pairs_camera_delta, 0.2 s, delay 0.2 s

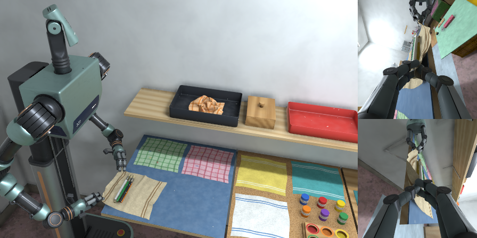R -372 374 1501, 67 -23 70, 38 -71 -59, 0, tips 0 -2 146, 12 3 147, -12 4 147. L -300 265 1669, 27 70 -66, -37 71 59, 0, tips 0 6 147, 12 -4 147, -12 -5 148. Base. Camera 1975, 2 -82 -56

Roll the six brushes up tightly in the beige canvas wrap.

R: position x=+10 y=-12 z=-12 rotation rx=+2.9 ry=-7.4 rz=+11.6 thumb thumb_x=+0 thumb_y=+16 thumb_z=-9 index index_x=+0 index_y=-13 index_z=-6 middle middle_x=+0 middle_y=-12 middle_z=-6 | L: position x=+7 y=-9 z=-8 rotation rx=+3.7 ry=-8.4 rz=+10.9 thumb thumb_x=+0 thumb_y=-11 thumb_z=-5 index index_x=+0 index_y=+8 index_z=-4 middle middle_x=+0 middle_y=+9 middle_z=-4 | base forward=+0 left=+0 turn_left=+0.0
